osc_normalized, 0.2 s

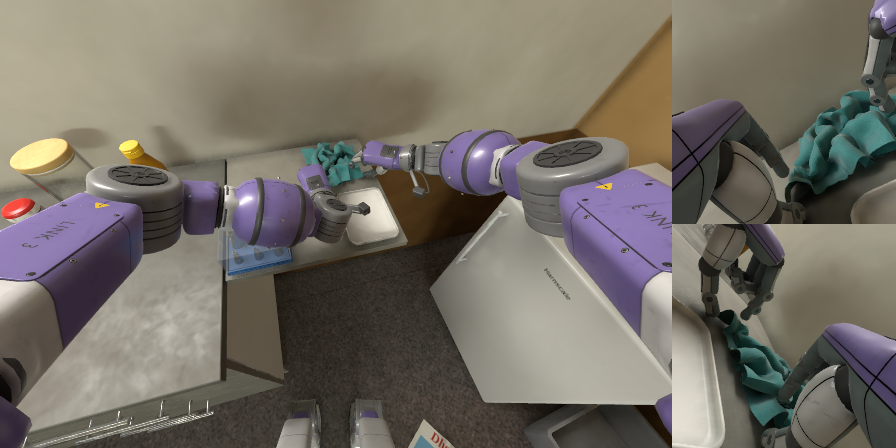R 631 -71 927, 44 37 -82, 17 86 48, 18, tips 15 24 125, 15 70 126, 6 43 75, -10 40 66. L 567 54 926, 54 14 -83, -77 -30 -56, 15, tips 15 -25 125, 15 -68 125, 6 -43 75, -10 -41 66. Base. Head 0 54. Camera 93 0 1411, 58 0 -81, 0 -100 0

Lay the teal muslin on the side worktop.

[0.006, 0.023, -0.010, 0.015, 0.008, -0.015, 0.63, 0.000, 0.000, 0.000, 0.000, 0.000, 0.000, 0.000, 0.000, 0.000, 0.000, 0.000, 0.000, 0.027, 0.009, -0.010, 0.000, 0.000, 0.000, 0.67, 0.000, 0.000, 0.000, 0.000, 0.000, 0.000, 0.000, 0.000, 0.000, 0.000, 0.000, 0.000, 0.000, 0.000, 0.000, 0.000, 0.000]
